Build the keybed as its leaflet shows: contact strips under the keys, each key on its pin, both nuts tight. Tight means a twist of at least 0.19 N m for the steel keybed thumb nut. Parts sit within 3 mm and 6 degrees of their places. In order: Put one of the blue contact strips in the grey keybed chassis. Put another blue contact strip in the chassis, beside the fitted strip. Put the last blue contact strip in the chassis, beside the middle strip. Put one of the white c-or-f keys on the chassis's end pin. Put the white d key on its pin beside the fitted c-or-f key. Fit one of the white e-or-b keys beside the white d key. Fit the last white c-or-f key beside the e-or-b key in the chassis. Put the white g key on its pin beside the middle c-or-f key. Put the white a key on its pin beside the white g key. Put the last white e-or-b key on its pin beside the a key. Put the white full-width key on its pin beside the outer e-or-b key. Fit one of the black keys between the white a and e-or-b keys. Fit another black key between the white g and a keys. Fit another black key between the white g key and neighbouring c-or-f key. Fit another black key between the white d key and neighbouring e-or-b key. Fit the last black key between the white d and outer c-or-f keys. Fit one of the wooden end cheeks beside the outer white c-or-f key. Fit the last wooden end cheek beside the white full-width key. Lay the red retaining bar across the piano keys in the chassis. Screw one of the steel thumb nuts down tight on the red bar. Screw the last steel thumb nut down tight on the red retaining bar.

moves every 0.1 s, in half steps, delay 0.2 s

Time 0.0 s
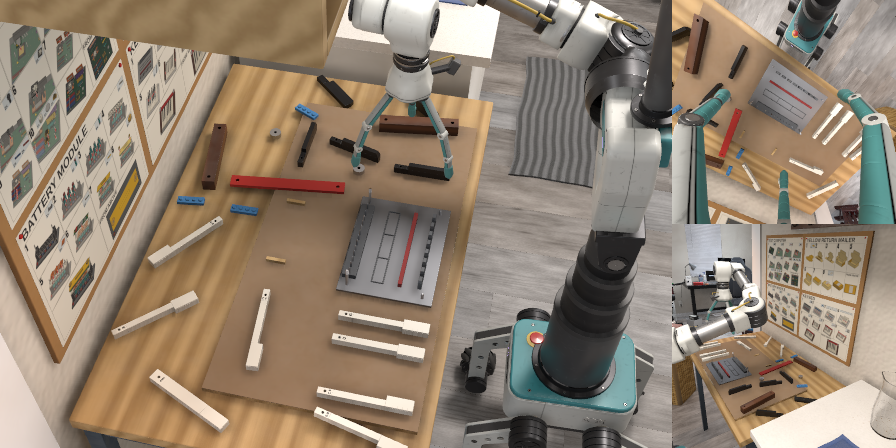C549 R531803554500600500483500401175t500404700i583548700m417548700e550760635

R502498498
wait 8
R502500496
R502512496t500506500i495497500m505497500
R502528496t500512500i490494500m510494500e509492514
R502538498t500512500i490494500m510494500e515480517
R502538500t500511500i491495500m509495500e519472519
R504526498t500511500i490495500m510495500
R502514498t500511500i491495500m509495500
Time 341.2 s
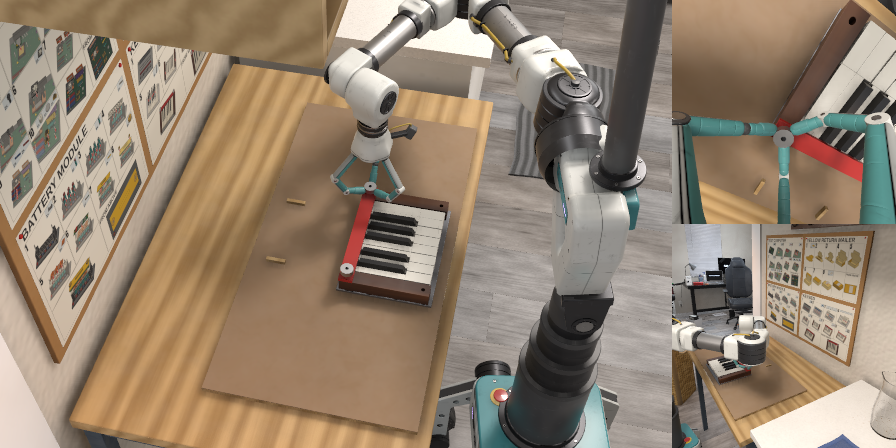C549 R516866580500600500463500407021t500483667i514508666m485509667e567788652

Rt500498500i501502500m498501500
Ri502502500m498501500
hold
Rt500499500
hold
hold
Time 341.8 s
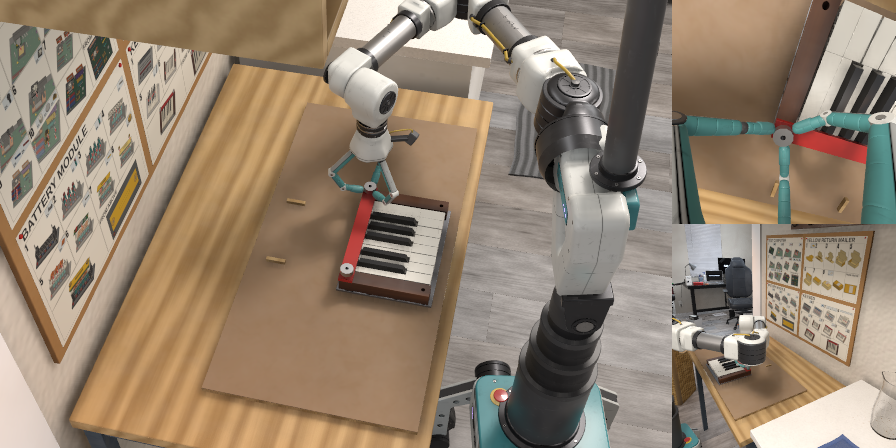C549 R516866580500600500457500410028t500480667i518510667m483511667e567788652

Rt500499500m499500500
R502498498500494500500
R502496498500456500500i501501501
R502496498500414500500
R502496498500382500500e506498502
R502498498500372500500
R502498498500368500500t500500501
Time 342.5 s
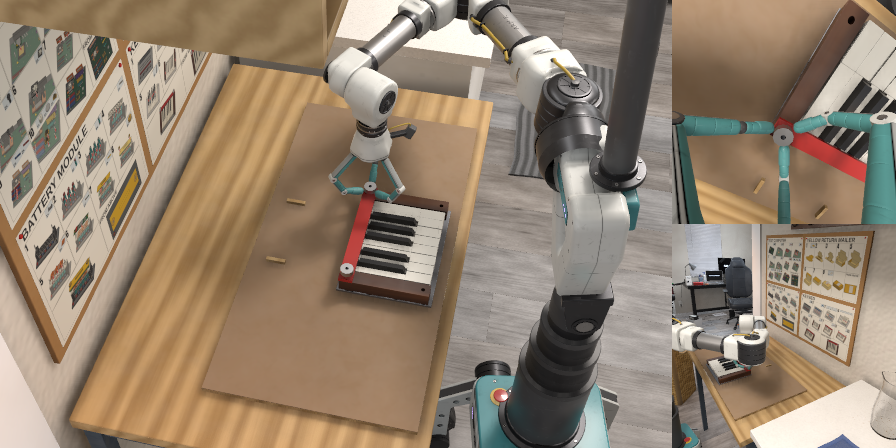C549 R516866580500600500496500400030t500479667i518511668m482511667e567788652

R502498498500366500500
R502498498502366500500e504498502
R502498498502366500500
R502498498502368500500
R502498498500368498500
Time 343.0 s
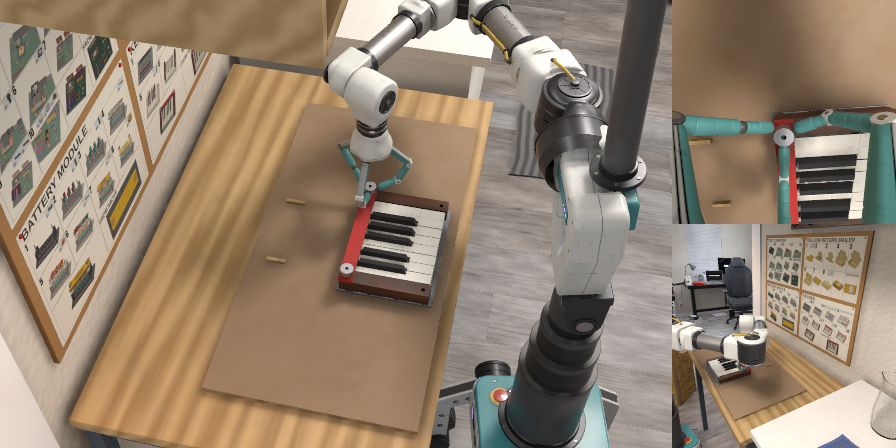C549 R516866580500600501581500441030t500479668i519511668m482511667e567788652

R502498498500366498500e504498502
R502496498500366498500
R502496498500366500500
R502498498500368500500
R502498498500366500500
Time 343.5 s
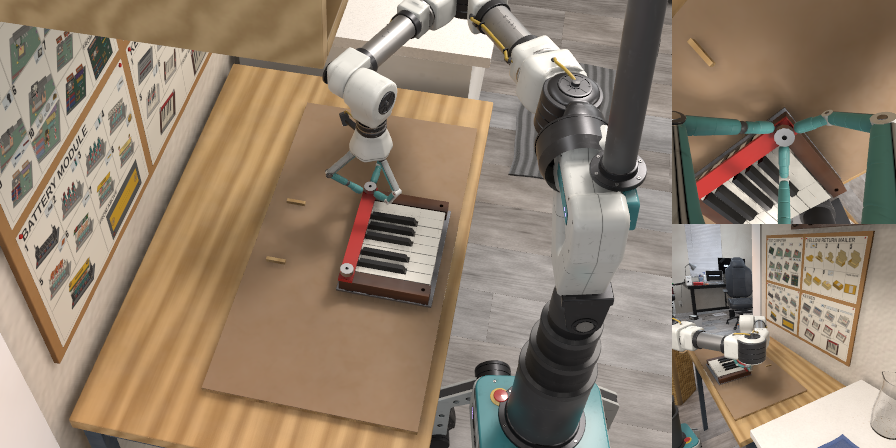C549 R516866580500600501590499545030t500479668i519511668m482511667e567787652

R502498498500366498500e504498502
R502498498500366498500
R502498498500368498500
R502498498500368500500
R502496498500366500500e508498504
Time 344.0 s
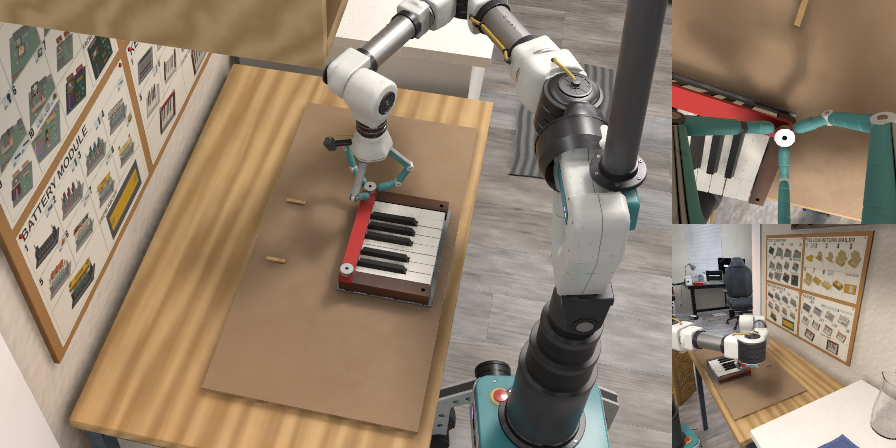C549 R516866580501600501512499599030t500479668i519511668m482511667e566787651

R502496498500366500500
R502496498500366498500
R502498498500368498500
R502498498500368498500e506498504
R502498498500366498500
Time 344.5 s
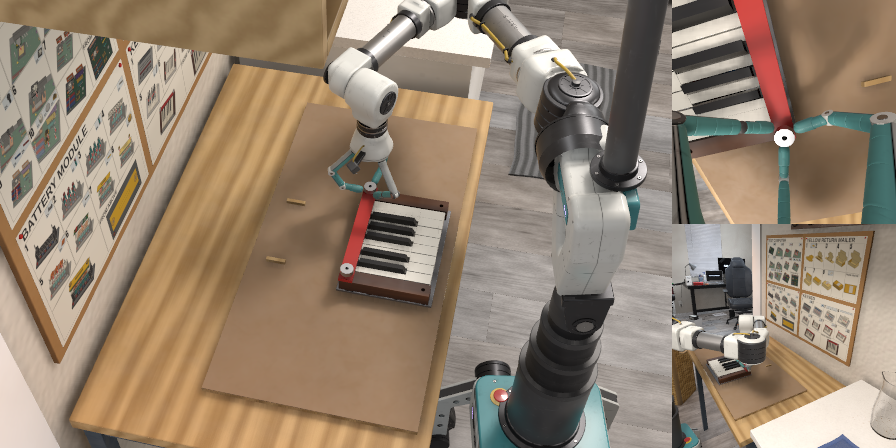C549 R516866580500600501430499572030t500479668i519511668m482511667e567787652

R502498496500366500500
R502498496500366500500
R502498498500374500500
R502498498500410498500
hold
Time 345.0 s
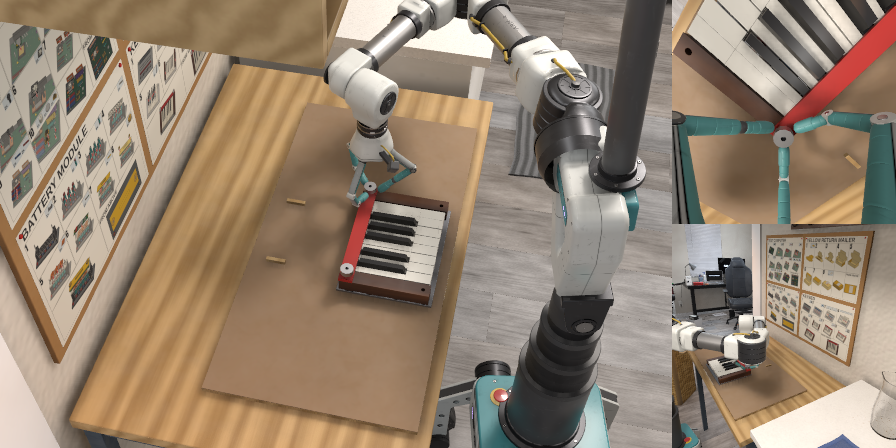C549 R516866580500600501402500482030t500479668i519511668m482511667e567788652

hold
hold
hold
Rt500503500i498499500m502499501
Rt500505500i496498500m504498501
Rt500505500i496498500m504498500
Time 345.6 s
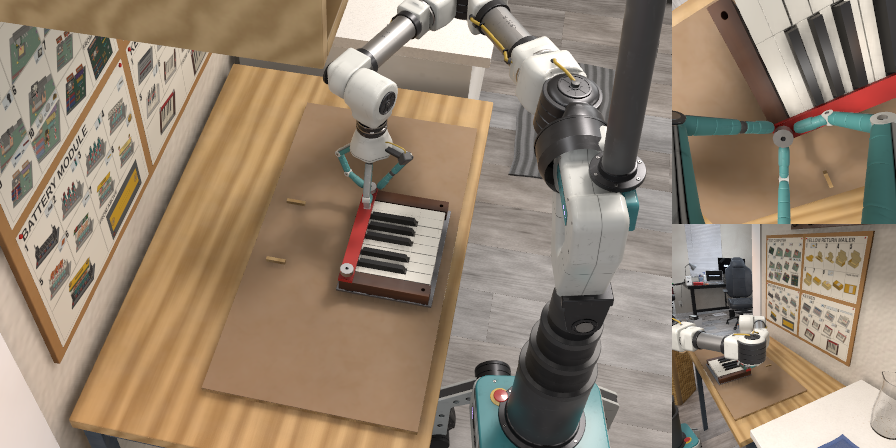C549 R516866580500600501407501462029t500480668i518510668m482510667e567788652

Rt500502500i496497500m505497500
R502496498500508502500t500502499i499499500m501499499e506494500
R502496498500546502500t500508495i492495495m509494495e506494500
R502498498500590502500t500515490i484491489m516490488
R502498498500624500500t500516489i482491488m518489487
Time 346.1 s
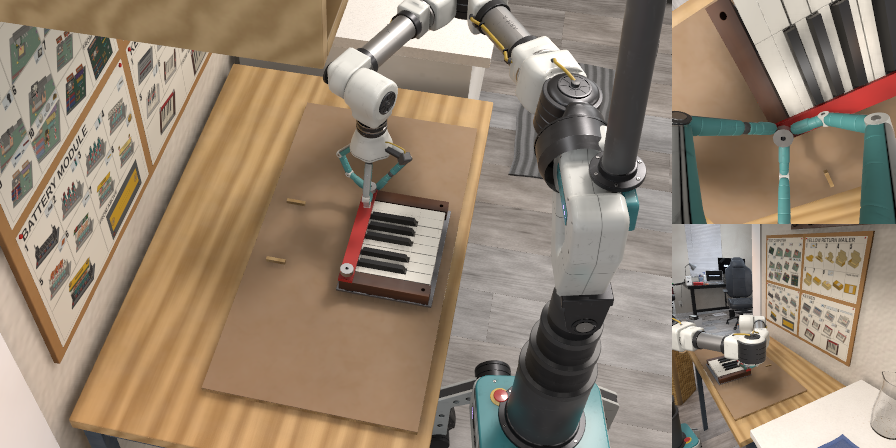C549 R516866580500600501405500469021t500483668i515508668m485509668e567787652

R502496498500636500500t500512493i486493492m514490491
R502494498500640500500t500513493i484493491m516489490e506498504
R502494498500640502500t500515492i482492490m518487489
R502494498500640502500t500516490i480491488m520486487
R502494498500640502500
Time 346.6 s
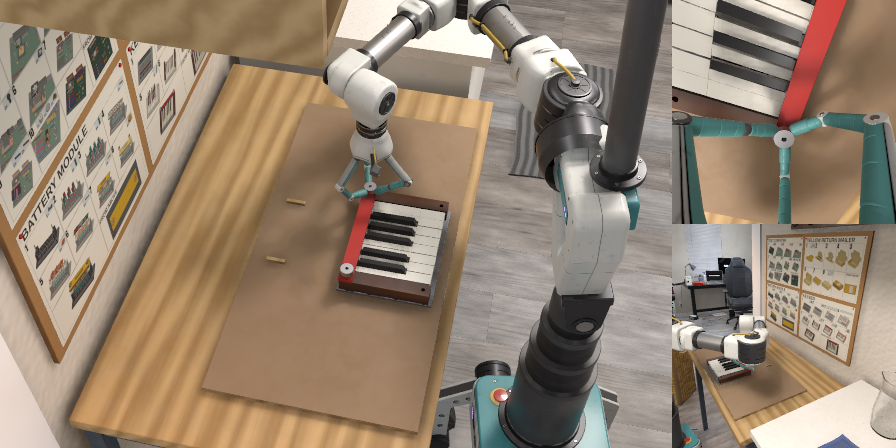C549 R516866580500600501427500569018t500486666i514507666m487510667e567787652

R502494498500640502500i480491488
R502494498500640500500e506498502
R504494498500640502500
R504494498500636502500
R504494498500612502500
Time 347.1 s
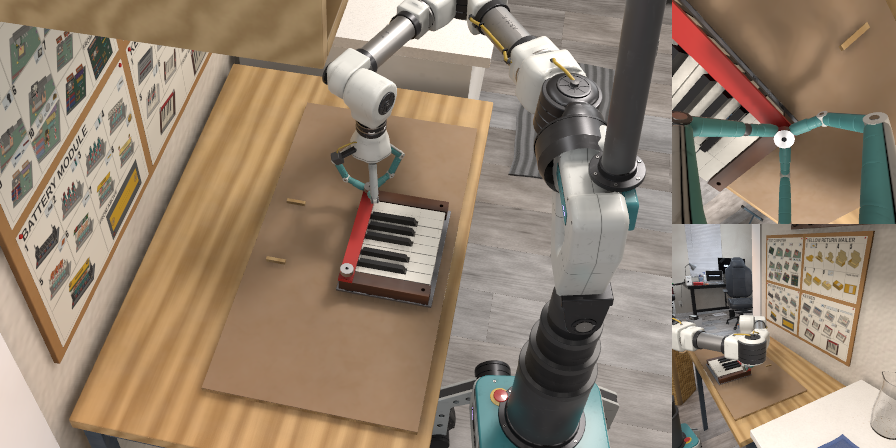C549 R516866580501600501512499599018t500486666i514507666m487509667e567787652

R504494498500584500500t500516491i479492488m519485487
R504494496500562500500
R504494496500554502500
R504494496500550502500e508494504
R504494496500550502500
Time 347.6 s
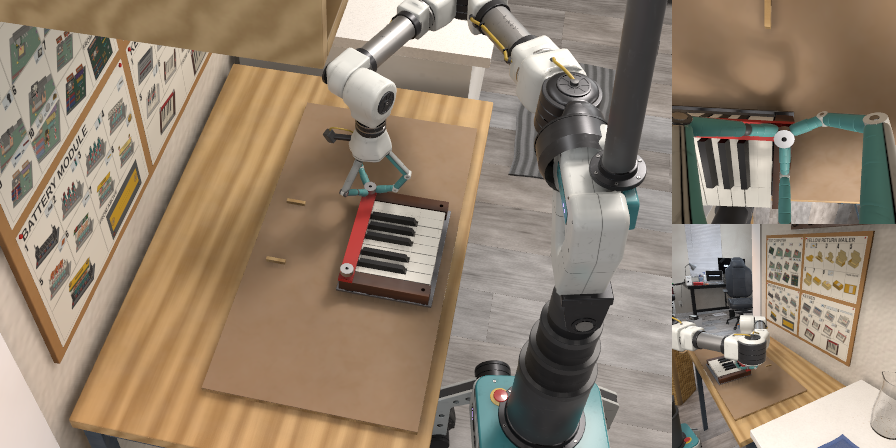C549 R516866580501600500570499572018t500486666i514507666m486509666e567788652

R504494496500550500500
R504494496500550500500
R504494496500550500500i478493487
R504494496500552502500
R504494496502552502500
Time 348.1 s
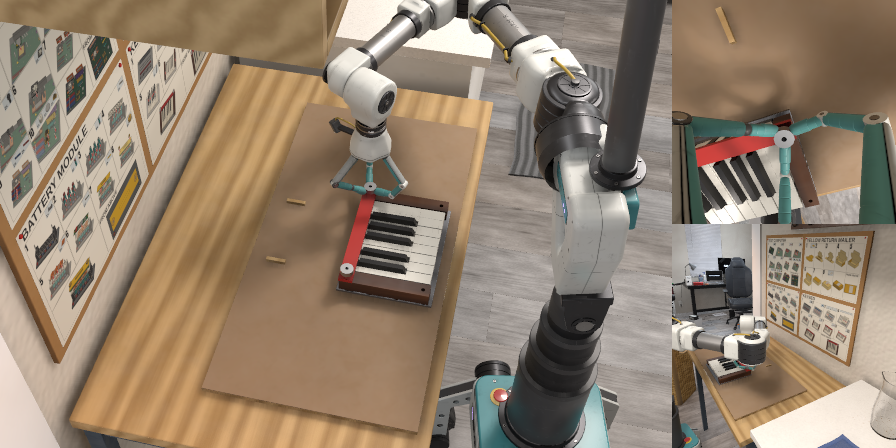C549 R516866580500600500591500541018t500486666i514507666m487509666e567788652

R504494496502552502500
R504494494502550500500
R504494494500550500500t500515491i478494487m518484486
R504494494500550500500
R504494494500552502500e508496504
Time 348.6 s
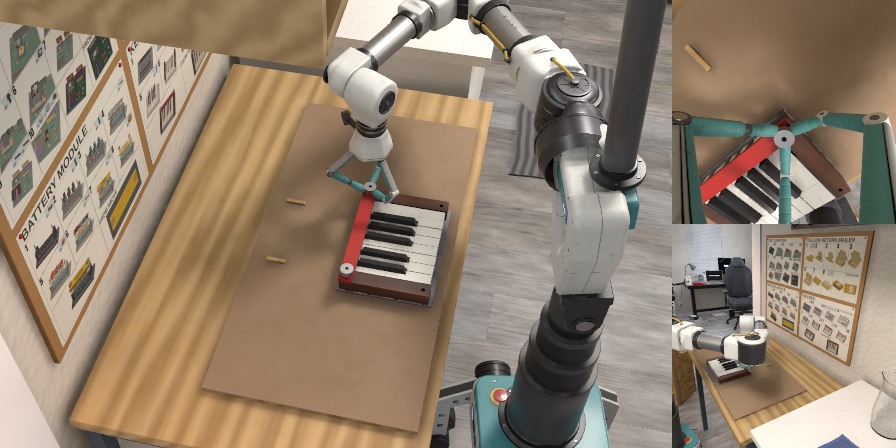C549 R516866580500600500600500501018t500485666i514507666m487509666e567788652

R504494494500552502500
R504494494500552502500
R504494494500552500500
R504494494502550500500i476496487m517483486
R502494494502540500500
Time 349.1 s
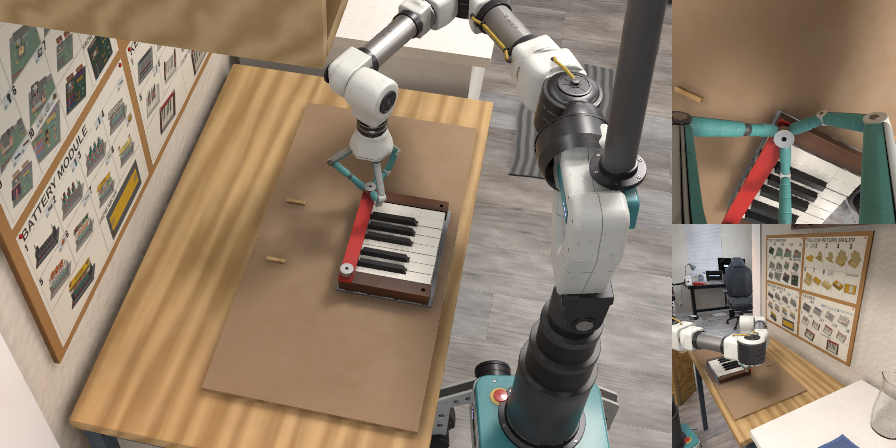C549 R516866580500600500594500467018t500485666i514506666m487510666e568788652

R502494494502530500500
R502494496500522500500
R502494498500518500500i480490488m514482488
R502494498500518502500
R502494498500518502500
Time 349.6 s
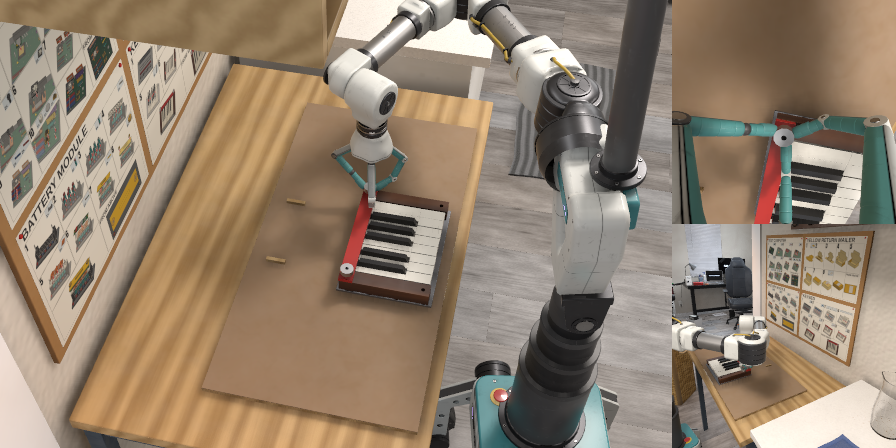C549 R516866580500600500585500447018t500484666i511510666m489510666e567788652

R502494498500520500500
R502494498500520500500t500517491i481490488
R502494498500518500500
R502494498500518500500
R502494498500518500500
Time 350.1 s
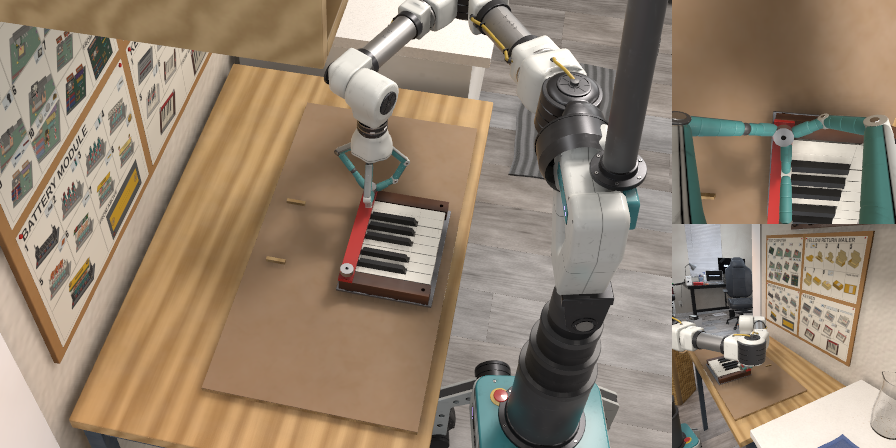C549 R516866580500600500577501437018t500484667i512509666m490509666e567788652

R502494498500520500500i480490487m513481488
R502494498500520500500
R502494500500520500500
R502494500500518500500
R502494500500518500500t500518490i481490488m512480488e506494502
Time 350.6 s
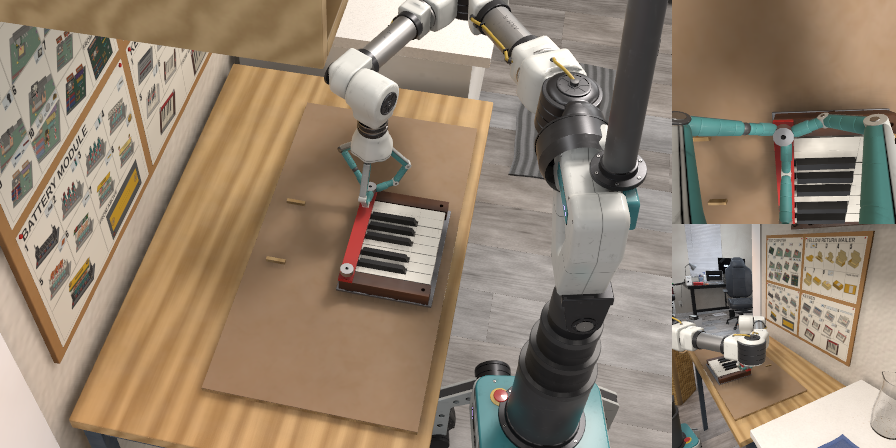C549 R516866580499600500569501427018t500484667i512509666m490509666e567788652

R502494500500520500500
R502494500500520500500
R502494500500520500500
R502494500500520500500
R502498498500498500500
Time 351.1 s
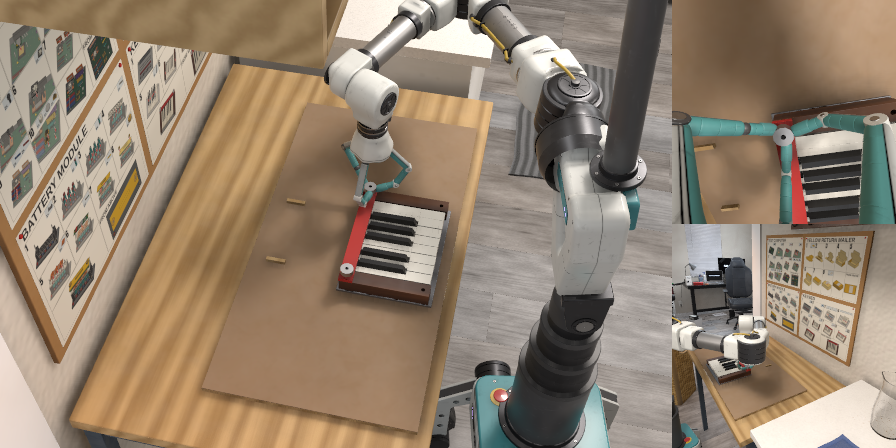C549 R516866580499600501559501419018t500484667i513508666m490510666e567788652

Rt500518489m511479487
hold
Rm510479488
hold
Rt500514492i485493491m511488491
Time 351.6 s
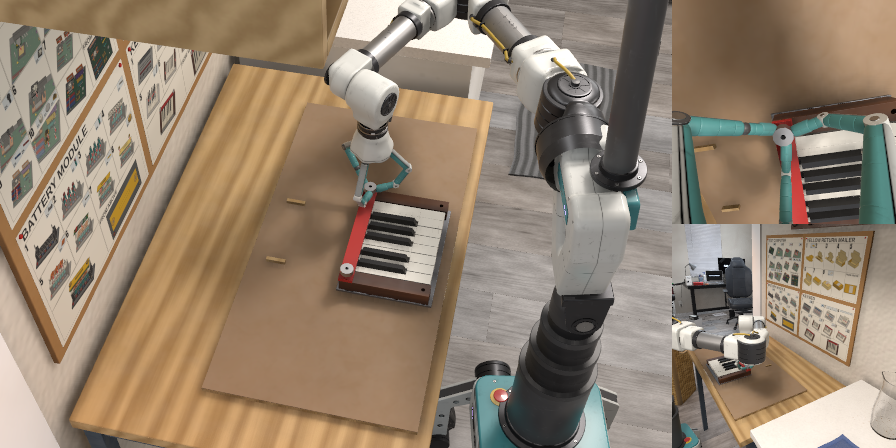C549 R516866580499600501560501420019t500483667i514508666m490510667e567788652

Rt500505498i494497498m503494498
Rt500499500i500500501m500500501
Rt500499500i501500500m499500500
Rt500498499i501501499m498500499
Rt500498499i501501499m498500499
Rt500495500i504503500m493501500
Ri505503501m491501501
Rt500499501i503502501
Rm498500501
Rt500501500
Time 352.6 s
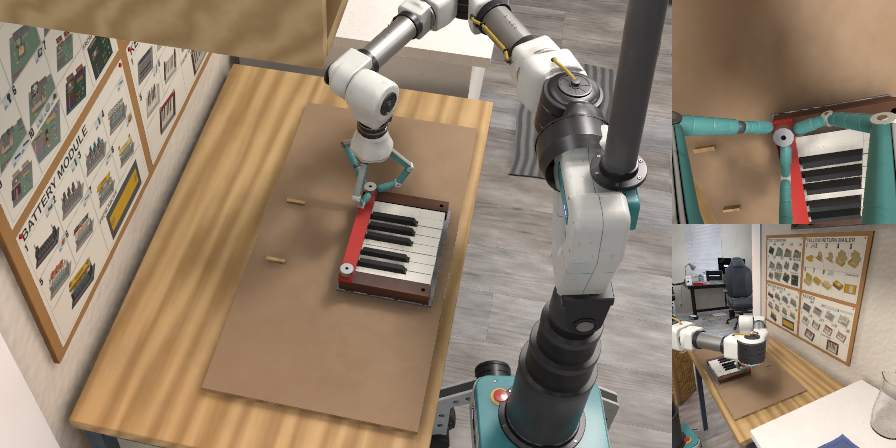C549 R516866580499600501560501420033t500476667i519512667m481512667e567788652

hold
hold
R502478498
R502456498
R502432500
R504418504
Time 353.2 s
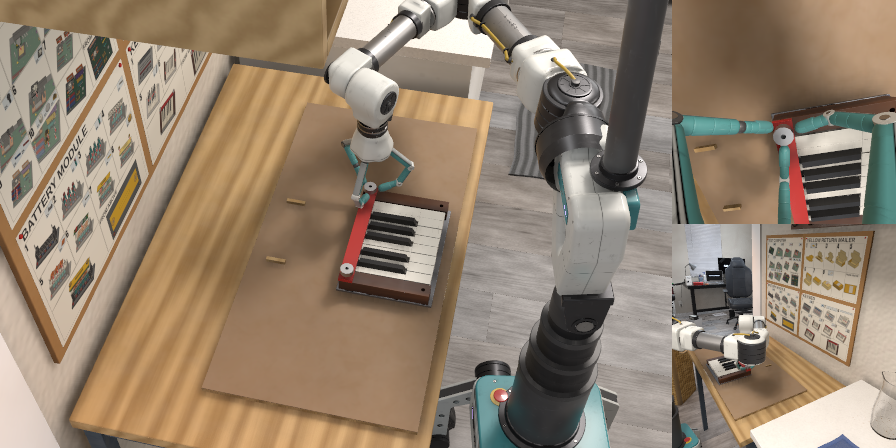C549 R516864580499600501560501420033t500478667i519512667m480512668e567787652

R507406512
R507400522t500497500i503501500m497501499
R510396536t500491503i508504503m493504502
R512398545t500487517i512506517m488506517
R514412545t500484532i514508532m486508532
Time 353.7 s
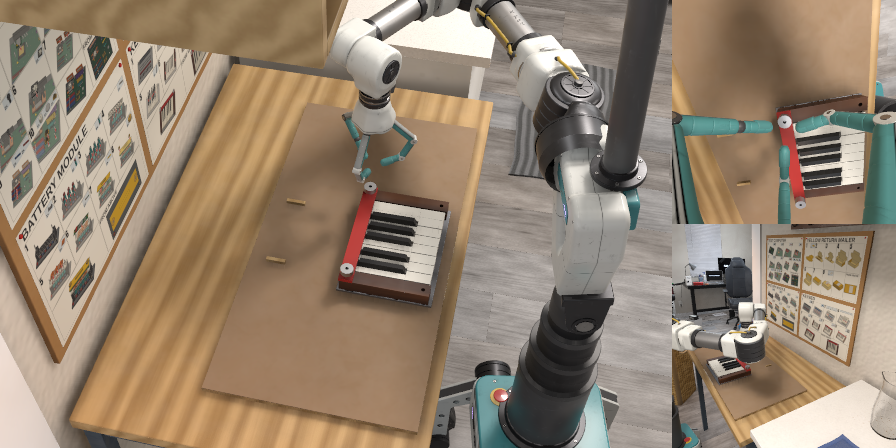C549 R517844583499600501560501420040t500473668i523513668m477513668e571783653

R512430535t500489525i510506525m490506525
R509458520i504503512m496502512e520490507
R504480508
R502492500i500500501
Rt500499500
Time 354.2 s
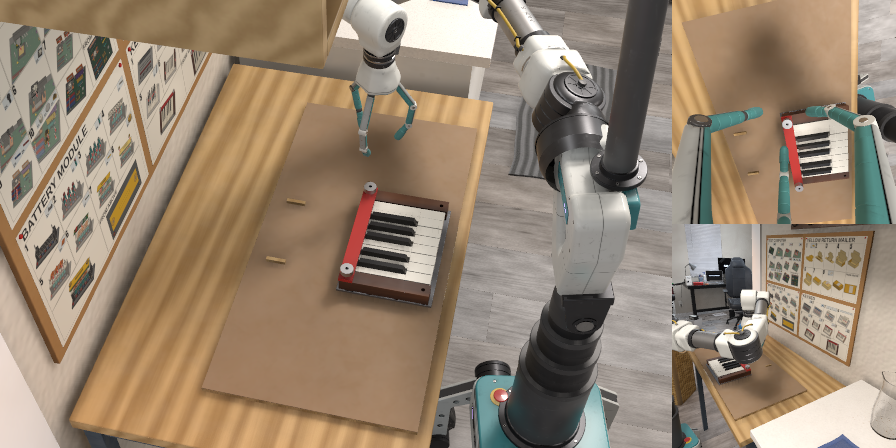C549 R519831591499600501560501420075t500457699i538522699m462522699e576780655

hold
R502498498
hold
hold
hold
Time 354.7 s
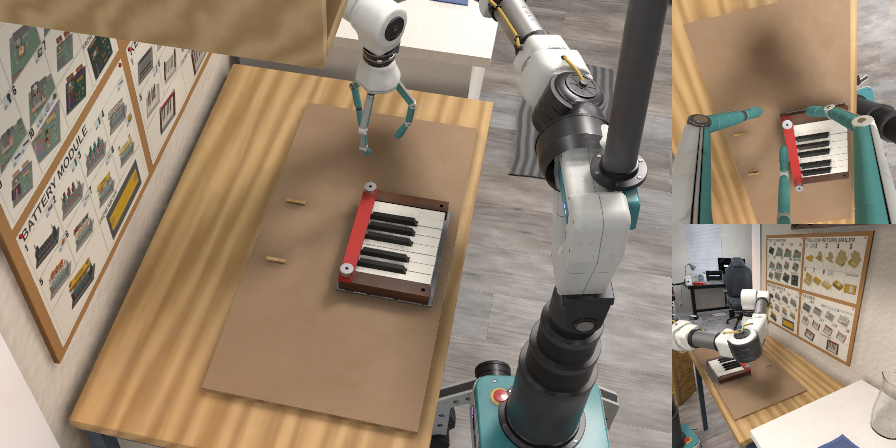C549 R519831591499600501560501420075t500456699i538522700m462522699e576780655

hold
hold
hold
hold
hold
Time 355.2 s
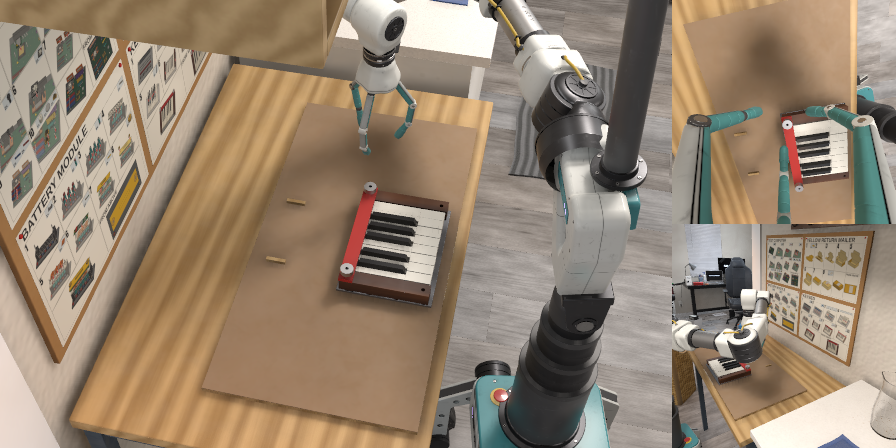C549 R519831591499600501560501420075t500456699i538522700m462522699e576780655

done
